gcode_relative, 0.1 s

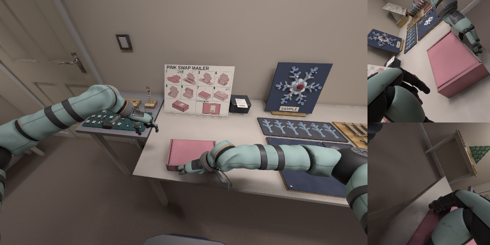R 397 6 36, 24 1 -97, -11 99 -2, 81, tips 13 -11 103, 17 89 104, 4 90 105. L 500 200 152, 0 0 -100, -29 96 0, 38, tips 13 -5 104, 12 -75 105, 5 -37 62. Base. Camera 178 9 541, 71 8 -70, 10 -99 -2

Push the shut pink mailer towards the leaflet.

T1 G91 G1 X4.2 Y0.3 Z-0.3
